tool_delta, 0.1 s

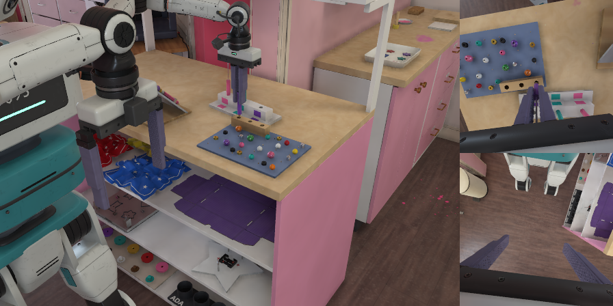R -175 430 613, 0 100 0, 55 0 84, 128. L 23 562 1237, 1 100 0, -78 0 62, 11. Base. Camera 665, -1 52 85, 100 1 0

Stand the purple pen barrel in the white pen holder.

R500500500 L471493484500500503496
